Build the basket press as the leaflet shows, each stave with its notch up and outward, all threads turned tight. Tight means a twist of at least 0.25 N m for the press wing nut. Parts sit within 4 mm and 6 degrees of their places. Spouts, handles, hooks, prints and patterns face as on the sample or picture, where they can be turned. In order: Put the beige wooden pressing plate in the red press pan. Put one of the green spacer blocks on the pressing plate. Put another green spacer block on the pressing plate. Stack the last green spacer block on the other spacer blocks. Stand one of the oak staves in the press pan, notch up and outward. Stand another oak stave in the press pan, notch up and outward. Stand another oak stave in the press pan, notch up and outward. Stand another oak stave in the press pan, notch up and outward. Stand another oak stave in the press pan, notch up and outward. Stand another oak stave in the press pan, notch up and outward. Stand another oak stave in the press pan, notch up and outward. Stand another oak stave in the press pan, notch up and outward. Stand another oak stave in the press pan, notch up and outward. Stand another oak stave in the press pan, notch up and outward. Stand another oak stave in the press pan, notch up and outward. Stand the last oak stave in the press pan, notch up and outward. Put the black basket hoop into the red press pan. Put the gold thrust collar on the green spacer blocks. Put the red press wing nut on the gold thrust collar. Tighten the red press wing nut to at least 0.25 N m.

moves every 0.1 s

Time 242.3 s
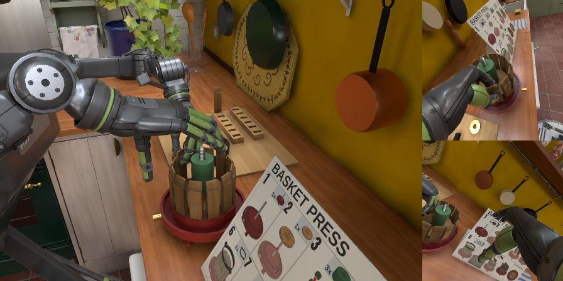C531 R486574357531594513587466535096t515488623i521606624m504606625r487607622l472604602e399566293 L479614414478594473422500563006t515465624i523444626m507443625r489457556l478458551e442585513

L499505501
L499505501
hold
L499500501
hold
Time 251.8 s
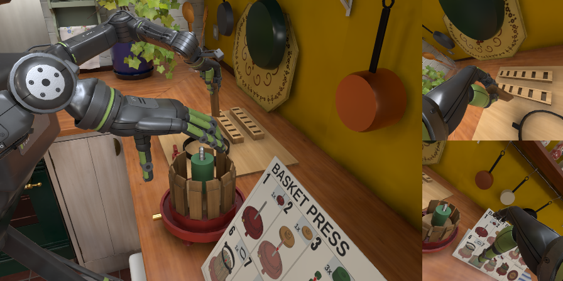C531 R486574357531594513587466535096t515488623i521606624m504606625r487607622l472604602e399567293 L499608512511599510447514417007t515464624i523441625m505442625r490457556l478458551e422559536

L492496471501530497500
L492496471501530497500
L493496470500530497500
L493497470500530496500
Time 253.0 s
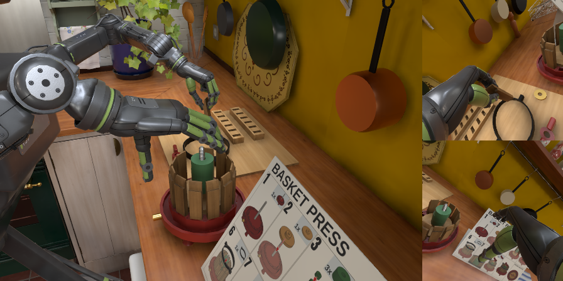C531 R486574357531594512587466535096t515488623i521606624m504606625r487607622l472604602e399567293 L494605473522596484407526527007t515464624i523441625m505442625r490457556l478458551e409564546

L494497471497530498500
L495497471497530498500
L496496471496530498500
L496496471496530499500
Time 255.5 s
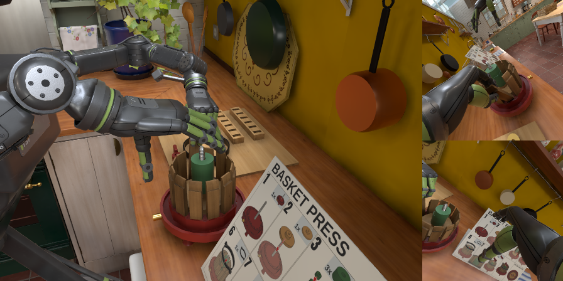C531 R486574357531594513587466535096t515488623i521606624m504606625r487607622l472604602e400567293 L487609428499592460474538589007t514464624i523442625m505442625r490457556l478458551e434577526

L497499501502498495500
L494499500502498494500
L492500499502498494500
L492500499502498494500
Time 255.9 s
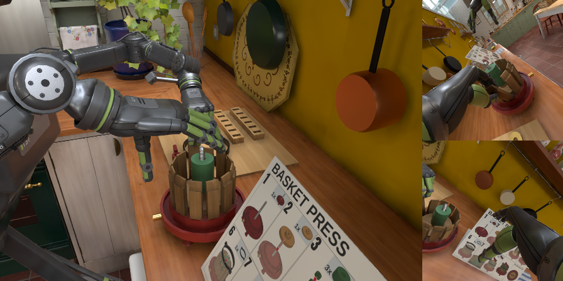C531 R486574357531594513587466535096t515488623i521606624m504606625r487607622l472604602e400567293 L486609428507593464474537589007t514464624i523442625m505442625r490457556l478458551e433575528

L493500499502498495500
L494499501t502481493i499508497
L496499502502500500500
L499499500504500501500
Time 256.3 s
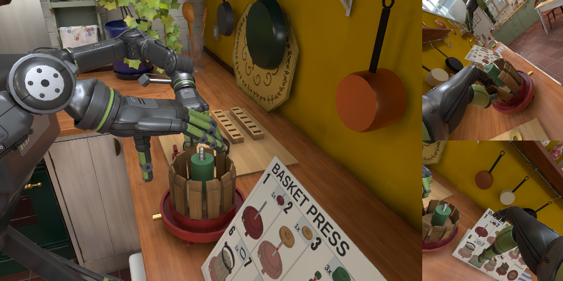C531 R486574357531594513587466535096t515488623i521606624m504606625r487607622l472604602e400567293 L484610428511594467474535590007t514464624i524442625m505442625r490457556l478458551e432572529

L500499496506500502500
L500499494506500502500
L500499494506500502500
L501500494506500502500e507487487
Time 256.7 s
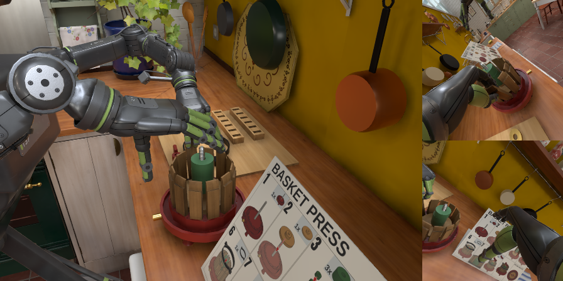C531 R486574357531594513587466535096t515488623i521606624m504606625r487607622l472604602e400567293 L485609426509596474473527592006t514464624i524442625m505442625r490457556l478458551e435568524

L501501494507500502500
L501502494507500502500
L501503494506500502500
R499498501 L499500503498500499500
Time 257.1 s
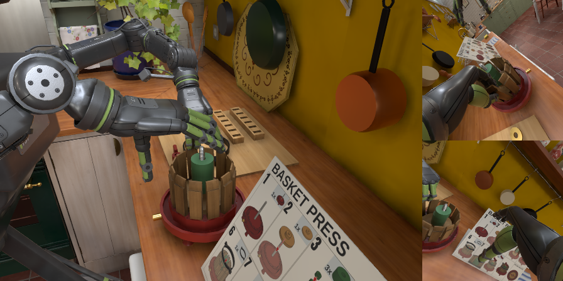C531 R486574357531594513587466535096t515488623i521606624m504606625r487607622l472604602e399566293 L485608423506598483472518594006t514464624i524442625m505442625r490457556l478458551e438562519

L498500506
hold
hold
hold
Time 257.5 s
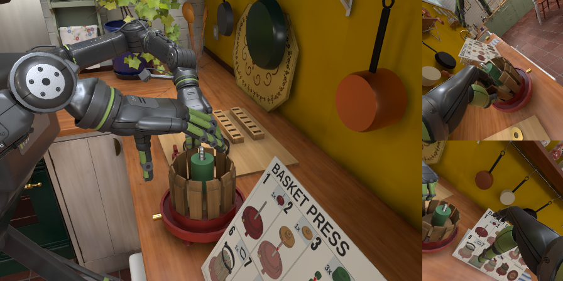C531 R486573358531594512587466535096t515488623i521606624m504606625r487607622l472604602e400566293 L485609424507598480473522594007t514464624i524442625m505442625r490457556l478458551e437564521

hold
L499497501
L499495501
L499493501t503481493
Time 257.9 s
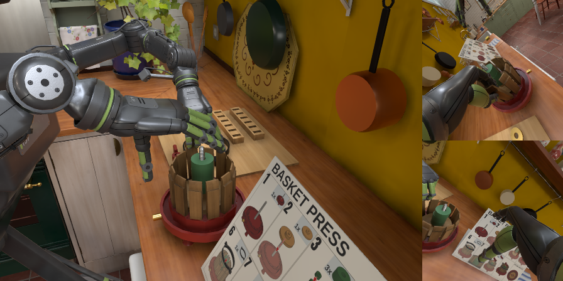C531 R486573357531594513587466535096t515488623i521606624m504606625r487607622l472604602e399566293 L485608424507598480473521594007t514464624i524442625m505442625r490457556l478458551e436564521

L499493502499500501500
L500496507495499503500
L502499513492499505500
L503500516490499507500
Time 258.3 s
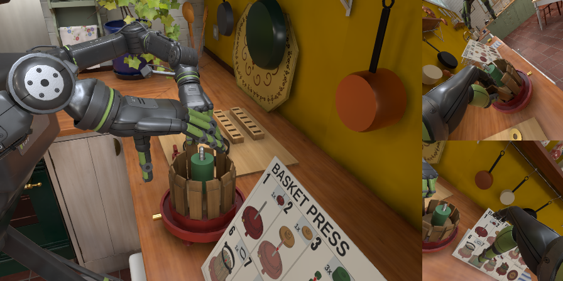C531 R486573357531594513587466535096t515488623i521606624m504606625r487607622l472604602e399566293 L485606426504596474471526592007t514464624i524442625m505442625r490457556l478458551e435567524

L503500514490499507500
L501500509
L499499503498500501500
hold
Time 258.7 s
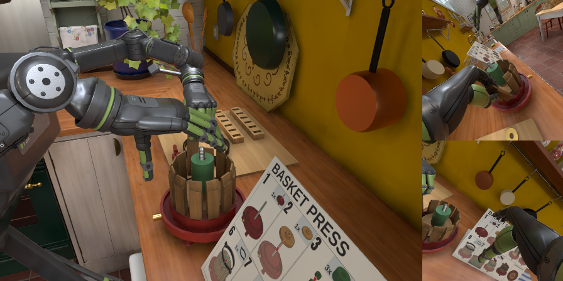C531 R486573358531594512587466535096t515488623i521606624m504606625r487607622l472604602e399566293 L486607430498593465469533589007t514464624i524442625m505442625r490457556l478458551e433573527

hold
hold
L500501500
L500502498499500500500
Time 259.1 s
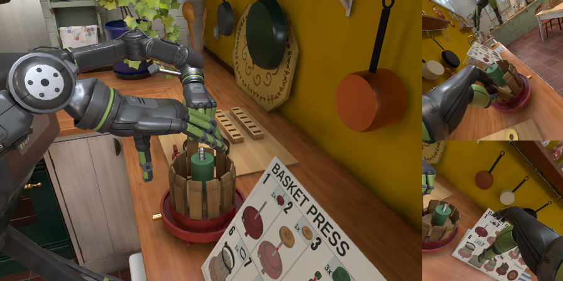C531 R486573357531594513587466535096t515488623i521606624m504606625r487607622l472604602e399566293 L486607429498594465469533589007t514464624i524442625m505442625r490457556l478458551e434573527

L500503497
L500503497499500499500
L500503499
hold
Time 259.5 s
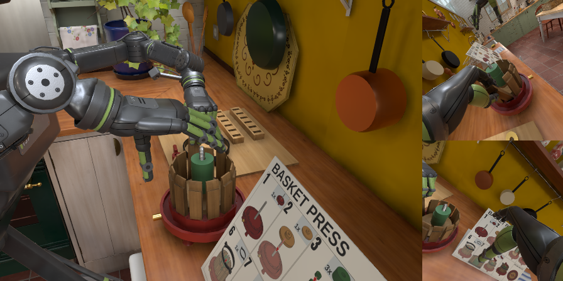C531 R486574357531594513587466535096t515488623i521606624m504606625r487607622l472604602e399566293 L487609428499593464469534589007t514464624i524442625m505442625r490457556l478458551e434574526

L499500502500499498500e500497500
L499499502501499496500i498509497e499494501
L497499501501498495500
L493500499502498495500
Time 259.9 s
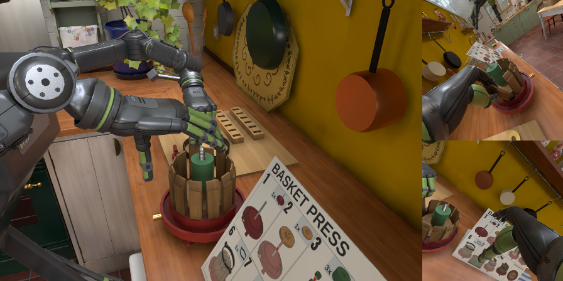C531 R486573357531594513587466535096t515488623i521606624m504606625r487607622l472604602e399566293 L487609428503593465469535589007t514464624i523442625m505442625r490457556l478458551e434573527

L492499498502498494500
L492499499502498494500
L493499500501498495500
L495499502501499498500
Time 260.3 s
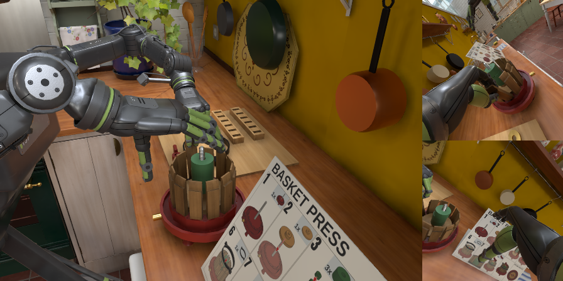C531 R486573357531594513587466535096t515488623i521606624m504606625r487607622l472604602e399566293 L484609427512594468469534589007t514464624i523442625m505442625r490457556l478458551e432568528

L497499502503500500500
L499499499505500501500
L500498496506500502500
L500498494506500502500
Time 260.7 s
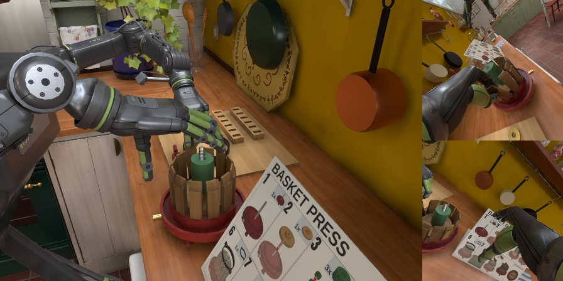C531 R486573357531594513587466535096t515488623i521606624m504606625r487607622l472604602e399566293 L484609427511596474468528591007t514464624i523442625m505442625r490457556l478458551e433565526

L500499494506500502500
L501499494506500502500
L500499495506500502500e506487485
L500499495506500501500e506488485
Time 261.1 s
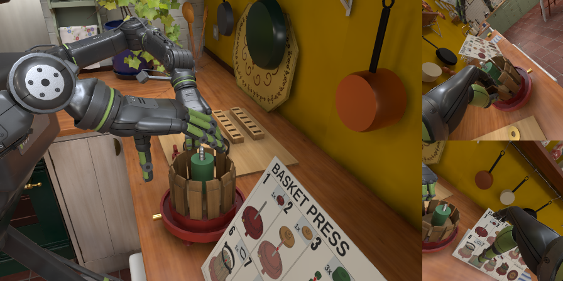C531 R486574357531594513587466535096t515488623i521606624m504606625r487607622l472604602e399566293 L485609424507598481468520592007t514464624i523442625m505442625r490457556l478458551e436561520

L500499495506500501500e506492486
L501500495505500502500e506495486
L501501495505500502500
L500501495505500501500
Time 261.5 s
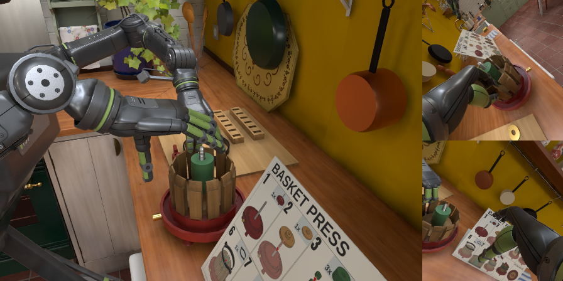C531 R486574357531594513587466535096t515488623i521606624m504606625r487607622l472604602e399567293 L486610422504599490467510594007t514464624i523442625m505442625r490457556l478458551e439558515

L500500495505500501500
L500501495505500501500
L500502496503500501500
L500504498502500501500
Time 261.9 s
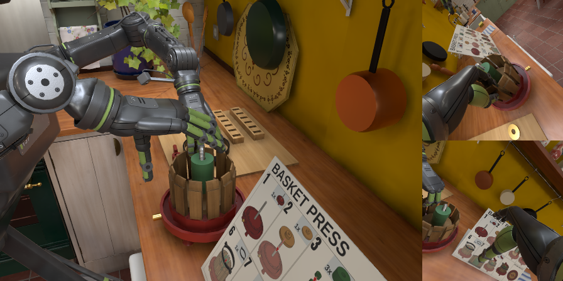C531 R486573357531594513587466535096t515488623i521606624m504606625r487607622l472604602e399566293 L486611420503600497467504594007t514464624i523442625m505442625r490457556l478458551e441556510

L499505499
L499504500501500500500
L499504501
L499505501
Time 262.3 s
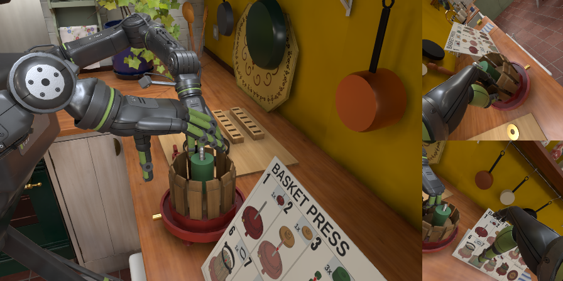C531 R486573357531594513587466535096t515488623i521606624m504606625r487607622l472604602e399566293 L486613419502600499467502594007t514464624i523442625m505442625r490457556l478458551e442557508

L499505501
L499504501
hold
hold
